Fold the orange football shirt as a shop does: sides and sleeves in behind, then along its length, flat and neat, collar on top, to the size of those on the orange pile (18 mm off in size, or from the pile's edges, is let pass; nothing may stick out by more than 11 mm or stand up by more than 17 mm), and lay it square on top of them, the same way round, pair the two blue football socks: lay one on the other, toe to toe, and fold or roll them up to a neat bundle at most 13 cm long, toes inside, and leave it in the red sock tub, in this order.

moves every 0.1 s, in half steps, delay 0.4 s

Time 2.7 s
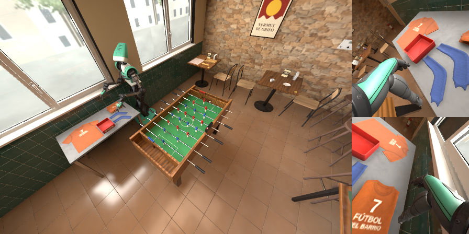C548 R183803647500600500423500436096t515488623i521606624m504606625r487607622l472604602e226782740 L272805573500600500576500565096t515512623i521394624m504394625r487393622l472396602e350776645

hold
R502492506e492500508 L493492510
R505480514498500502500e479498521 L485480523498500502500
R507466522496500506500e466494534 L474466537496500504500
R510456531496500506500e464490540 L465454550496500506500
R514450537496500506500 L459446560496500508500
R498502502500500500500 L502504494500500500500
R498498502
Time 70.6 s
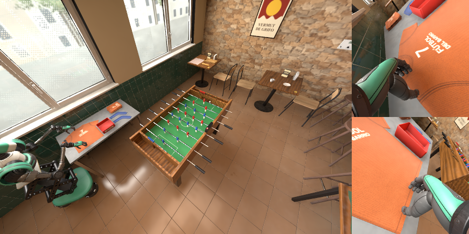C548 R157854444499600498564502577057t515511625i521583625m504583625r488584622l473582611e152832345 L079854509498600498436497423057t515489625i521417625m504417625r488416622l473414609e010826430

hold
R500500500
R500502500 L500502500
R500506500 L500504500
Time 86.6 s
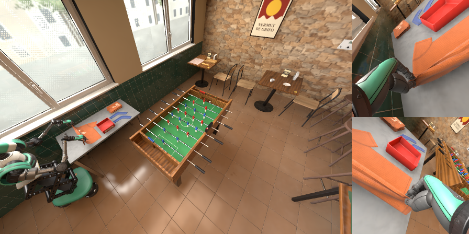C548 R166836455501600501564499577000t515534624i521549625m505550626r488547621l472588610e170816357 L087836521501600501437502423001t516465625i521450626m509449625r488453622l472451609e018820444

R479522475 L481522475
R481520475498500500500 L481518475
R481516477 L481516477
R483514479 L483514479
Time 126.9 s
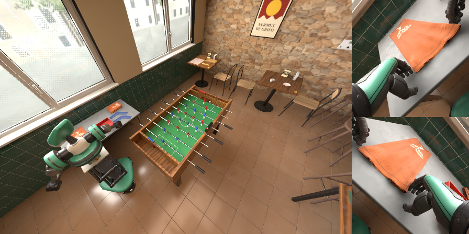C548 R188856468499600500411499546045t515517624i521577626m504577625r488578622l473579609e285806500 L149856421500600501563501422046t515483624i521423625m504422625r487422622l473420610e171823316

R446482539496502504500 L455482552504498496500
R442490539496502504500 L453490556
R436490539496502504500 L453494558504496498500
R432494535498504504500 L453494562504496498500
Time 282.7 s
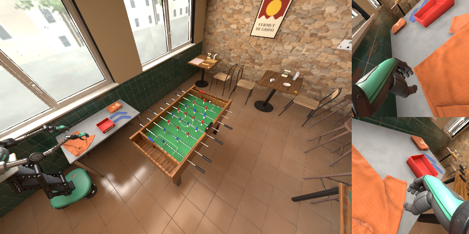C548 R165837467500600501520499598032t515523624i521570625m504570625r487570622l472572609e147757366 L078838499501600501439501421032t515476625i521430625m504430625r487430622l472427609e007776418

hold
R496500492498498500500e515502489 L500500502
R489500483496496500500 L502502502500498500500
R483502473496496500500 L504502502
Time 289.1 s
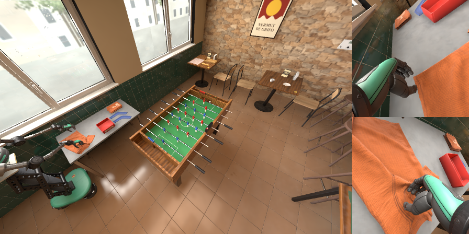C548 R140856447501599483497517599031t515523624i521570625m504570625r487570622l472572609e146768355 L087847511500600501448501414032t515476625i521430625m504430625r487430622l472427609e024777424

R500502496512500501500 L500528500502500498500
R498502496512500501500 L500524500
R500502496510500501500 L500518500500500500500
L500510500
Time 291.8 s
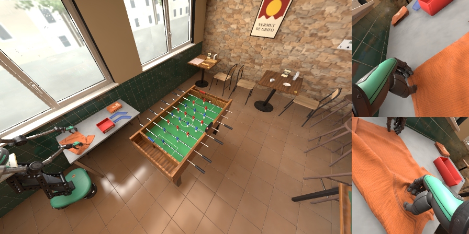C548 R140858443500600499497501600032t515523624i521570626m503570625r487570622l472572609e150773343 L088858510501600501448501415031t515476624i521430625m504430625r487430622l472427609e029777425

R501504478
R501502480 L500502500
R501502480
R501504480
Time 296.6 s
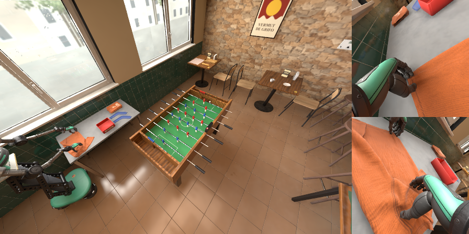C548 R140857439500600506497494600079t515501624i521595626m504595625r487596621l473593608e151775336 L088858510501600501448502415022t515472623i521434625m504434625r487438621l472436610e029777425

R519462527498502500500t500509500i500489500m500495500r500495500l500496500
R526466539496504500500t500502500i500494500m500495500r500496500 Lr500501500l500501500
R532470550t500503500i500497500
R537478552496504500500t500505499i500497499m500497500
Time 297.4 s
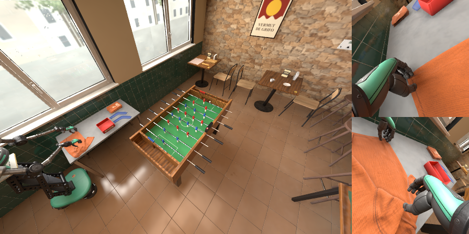C548 R147842449500600503500497600035t515521625i521572626m504572625r487572621l473574609e155769344 L088858510501600501448501415023t516473624i521434625m504434625r487439621l472437609e029777425

R526498539500502500500
R524500535
R521500529500502498500
R515500521500502498500
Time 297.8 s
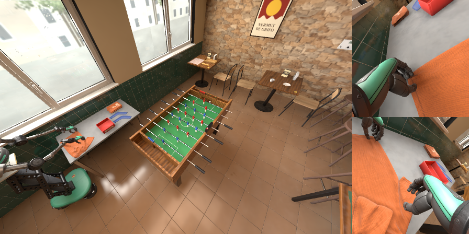C548 R154841457500600502502498600033t515523625i521571626m504571625r487572621l473574609e153765353 L088858510501600501448501415023t516473624i521434625m504434625r487439621l472437609e029777425

R509500512
hold
hold
hold
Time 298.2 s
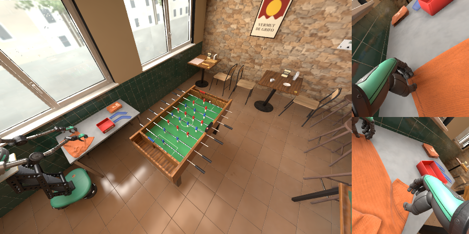C548 R159841465500600501503499600033t515523625i521571626m504571625r487572621l473574609e147760364 L088858510501600501448501415023t516472624i521434625m504434625r487439621l472437609e029777425

hold
R500498500e510502497 L500500500
Re516508493
Re519514489 Le492516498
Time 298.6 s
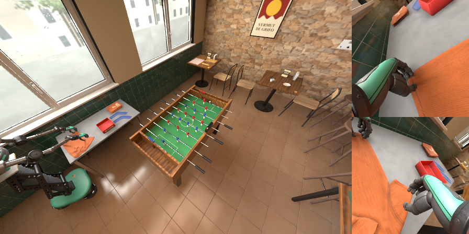C548 R160841467500600502504498600033t515523625i521571626m504571625r487572621l473574609e145758367 L088858510501600501448501415023t516472624i521434625m504434625r487439621l472437609e029777425

Re519520487 Lm500501501e490520497
Re521524485 L500498500e488524497
Re523528485 Le486528497
R502496502e525530485 Li500501500m500501500r500501500l500501500e486532497
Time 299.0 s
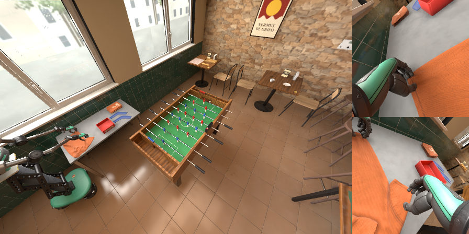C548 R160841467500600502504498600033t515523625i521571626m504571625r487572621l473574609e146758367 L088858510501600501448501415023t516472624i521434625m504434625r487439621l472437609e029778425

Re525532485 L502498500e484536497
Re525536485 Le484538499
Re527536485 Lt500499500e484540499
Re527536487 Le484542499
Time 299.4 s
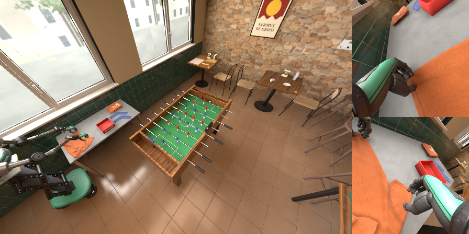C548 R160841467500600502504498600033t515523625i521571626m504571625r487572621l473574609e152764363 L088858510501600501448501415022t516472624i521434625m504435626r487439621l472438609e026784424

Re525538487 Le484542501
Re525538489 L502498498e486542503
R500496500e522536491 Li500501500e488542503
Re522536493 Le488540505
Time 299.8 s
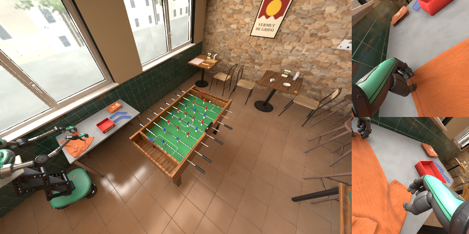C548 R160841467500600502504498600033t515523625i521571626m504571625r487572621l473574609e157772360 L088858511501600501448502414021t515471624i521435625m504435625r487440621l472438609e022793424

Re520536495 Lr500501500e490540507
Re520536497 L502498500m500501500l500501500e492540508
Re520534497 Le492540508
Re520534499 Lt500499500e492538510
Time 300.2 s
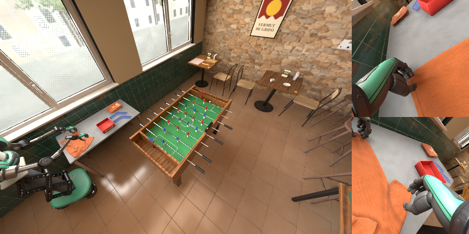C548 R160841467500600502504498600033t515523625i521571626m504571625r487572621l473574609e162780358 L088858510501600501448502414020t515471624i521435625m504436625r487440621l472438609e019802424

Re518534501 Le493538510
Re518534501 L502498500498502500500e495538510
R498500500e518534501 Le495538512
Re518536503 L500500500e493538512
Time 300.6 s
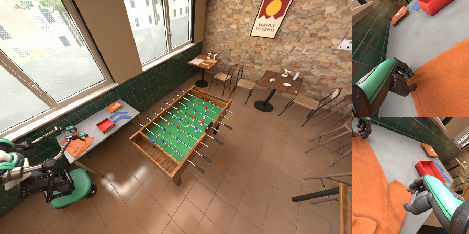C548 R160841467500600502504498600033t515523625i521571626m504571625r487572621l473574609e166788357 L088858510501600501449502414019t515471624i521436625m504436625r487441621l472439609e017810426

R500500500e516534503 Le495538510
Re514528503 Le497532510
Re510520505 L502500500e498524508
R500502500e508516504 Le498518506
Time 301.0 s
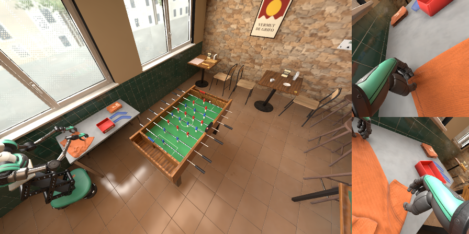C548 R160841467500600502504498600033t515523625i521571626m504571625r487572621l473574609e169794357 L088858510501600501448501415019t515470624i521436625m504436625r487441621l472439609e016817427

Re506514502 L500502498
hold
L500504500
Re502504500 Le500504502
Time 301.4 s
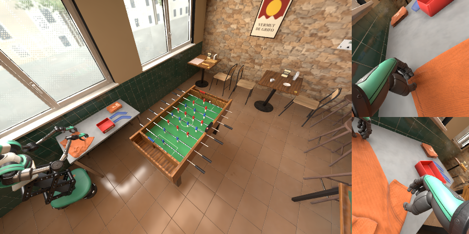C548 R160841467500600502504498600033t515523625i521571626m504571625r487572621l473574609e173800358 L088858511501600501448501415019t515470624i521436625m504436625r487441621l472439609e015823429

hold
hold
hold
Li500501500
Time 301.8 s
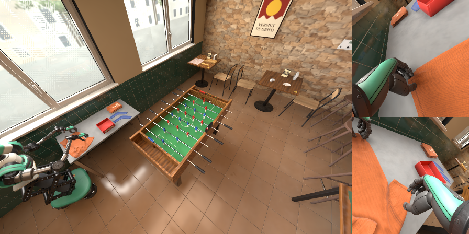C548 R160840467500600502504498600033t515523625i521571626m504571625r487572621l473574609e173802358 L088858510501600501448501415019t515470624i521436625m504436625r487441621l472439609e015826430

hold
R503504510
R511508523 Lm500501500r500501500l500501500
R516512533498500500500
R520514537
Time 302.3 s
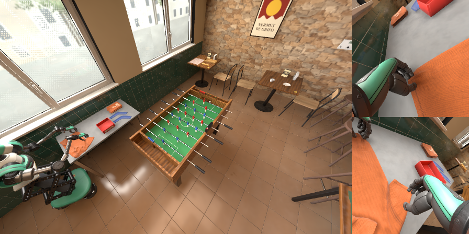C548 R160841467500600502504498600033t515523625i521571626m504571625r487572621l473574609e174802358 L088858510501600501448501415018t515470624i521436625m504437625r487441621l472439609e015826430

R520520537498498500500 Lt500499500
R518526535498498500500
R515530529
R511534519500500500500
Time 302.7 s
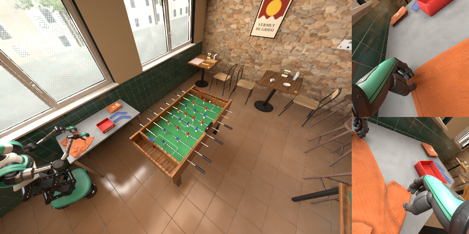C548 R163843472500600501504499600033t515523625i521571626m504571625r487572621l473574609e170800364 L088858510501600501448501415018t515470624i521437625m504437625r487442621l472440609e015826430

R507538512
R504540508500500500500
R502538504
R502532502
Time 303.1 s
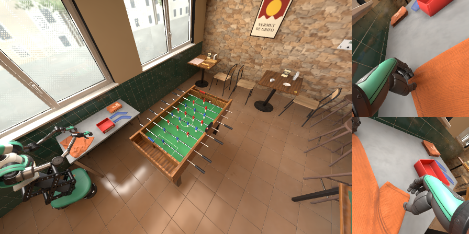C548 R166848479500600499503501600033t515523625i521571626m504571625r487572621l473574609e165799371 L088858510501600501448501415017t516469624i521437625m504437625r487442621l472440609e015826430

R500520500
hold
hold
hold
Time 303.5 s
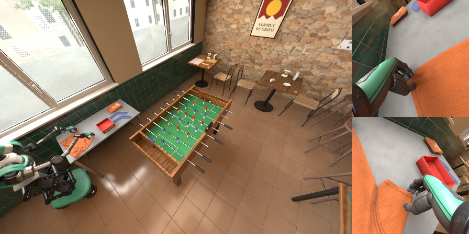C548 R167856480500600499503501600033t515523625i521571626m504571625r487572621l473574609e162800373 L088858510501600501448501415017t516469624i521437625m504437625r487442621l472440609e015826430

hold
R500502500
R500504498 L500504500
R500506498 L500506500
R500508498
R500508498
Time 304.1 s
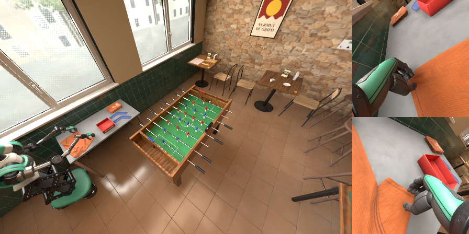C548 R167858480500600499503501600033t515523625i521571626m504571625r487572621l473574609e162800373 L088858510501600501448501415017t516469624i521437625m504437625r487442621l472440609e015826430

R500510498
Rm499500500 L500508500500500502500
hold
hold
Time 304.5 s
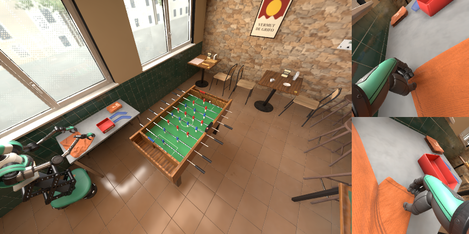C548 R167859480500600500503500600033t515523625i521571626m504571625r487572621l473574609e162801373 L088858510501600501448501415017t515469624i521437625m504438625r487442621l472440609e015826430

Rt500505500i500495500m500496501r500496500l500496500 Lt500493498i500504499m500502499
Rl500495500 Lt502480493i500511497m500506498
Rt500505500i500494500m500495500r500496500 Lt504467485i500518493m500509496
Rt500505500i500494500m500495500r500496500l500495500 Lt504467482i499518492m500509496r500501500l500501500
R500508498t500505500i500494500m500495500r500496500l500495500 Lt504472484i499516493m500508497
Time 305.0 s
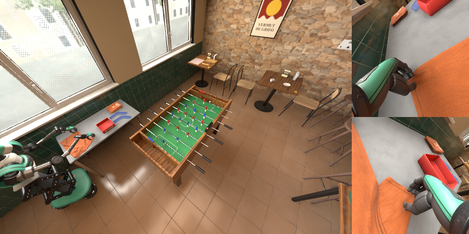C548 R167859480500600500503500600032t515523625i521571626m504571625r487572621l473573609e162801373 L088858510500600501448501415016t515469624i521437625m504438625r487442621l472440609e015826430

Rt500505500i500494500m500495500r500496500l500495500 L500506500i499517493r500502500l500502500
Rt500505500i500494500m500495500r500496500l500495500 Lt504472484i500518493m501508497
Rt500505500i500494500m500495501r500496500l500495500 Lt504471484i500519493m501509497r500502500l500502500
Rt500506500i500494500r500496500l500495500 L500508500
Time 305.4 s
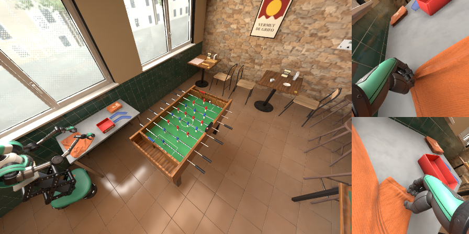C548 R167859480500600500503500600021t515528625i521563626m504564625r487566621l473567609e162801373 L088858510500600501448501415000t516457621i520442623m504442623r487442621l472441609e015826430

Rt500506500i500494500m500495500r500496500l500495500 Lt504470483i500520492r500502500l500502500
Rt500507499i500493499m500494499r500496500l500495500 Lt504469482i498521491m501510496r500503500l501502500
Rt500508499i500492498r500496500l500495500
Rt501503499m500495500r500496500l500494500 Ll500502500
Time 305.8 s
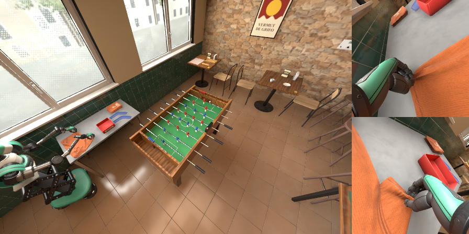C548 R167859480500600500503500600009t515533625i521556626m504558625r487561621l472561609e162801373 L088858510501600501448501415000t516457621i521442624m504443624r487444621l472443609e015826430

Rm500495500r500495500l500494500 L500508500t503468482m500511496
Ri500498500m500494500r500495500l500495500
Rt501509498i500497499m501499499r500494500
Rt503525491i499488495m501496497r500494500 Lt503468481i497521491r500501500l500501500
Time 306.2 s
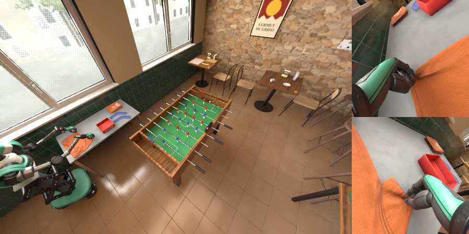C548 R167859480500600500503500600001t514536625i521552626m504553625r487557621l472555609e162801373 L088858510501600501448501415000t518457622i523443625m505444624r487447621l473445609e015826430

Rt505540481i498480490m501492494 Li497522491m501511495
Rt507546475i497477488m501488493 Lt504468481i498522490
L498508502t505467481
R502508500 Li501523490r500501500
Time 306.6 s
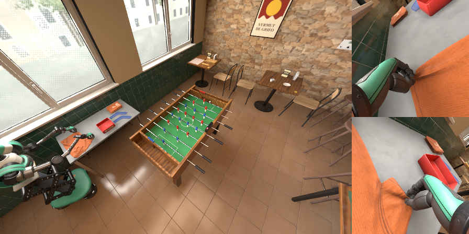C548 R167859480500600500503500600001t514534625i521550626m504551626r487550621l472549609e162801373 L088858510501600501448501415000t518457622i523443625m504445625r487448621l472446609e015826430

L500508500
Lm500511495l500501500
Lt504466480
Lr500501500
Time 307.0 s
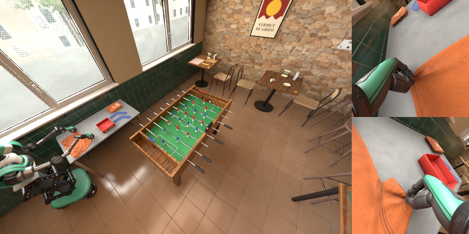C548 R167859480500600499503501600000t515537625i521552626m506552625r487547621l472549609e162801373 L088858510501600501448501415000t517457622i520443625m505445625r487449621l472447609e015826430

Lm500511495
hold
Li499524489l501501500
Lt503466480
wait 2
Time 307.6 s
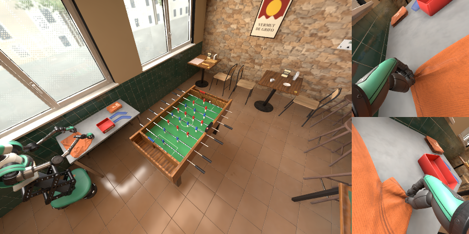C548 R167859480500600499503501600000t515538625i521552626m506552625r487547621l472549609e162801373 L088858510501600501448501415000t517457622i521443625m503448624r487450621l472448609e015826430

Lm502508496r500501500
R500510500 L500508502
hold
hold
hold
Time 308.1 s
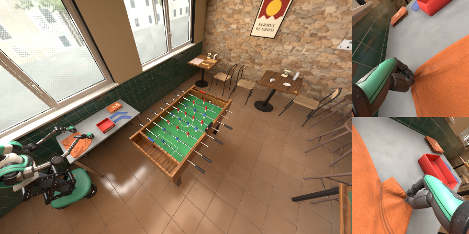C548 R167859480500600499503501600000t515538625i521552626m506552625r487547621l472549609e162801373 L088858510501600501448501415000t517456623i520442626m503449624r487450621l473449609e015826430

R500502500500502500500 L500504500500500500500
R500496500 L500502500
R500490498502504500500t506543475 L500500502
R498482498502504500500m499486493 L498496500500500500500
R496478496502506500500 L498492500
R496476496504506500500i497474487 L498490500502500498500i500525489
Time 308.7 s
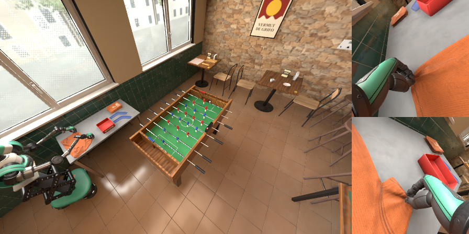C548 R167858480500600500504500600000t515538625i521552626m506552626r487547621l472549609e162801372 L088858510501600501448502415000t517456623i520442626m504449624r487451621l473449609e015826430

R496476494504506500500 L498490500
R496476492504508500500t506544475 L498492498502500498500
R495474490504510500500 L498490498504500498500
R491474488504510500500 L498490498504502498500t504465479
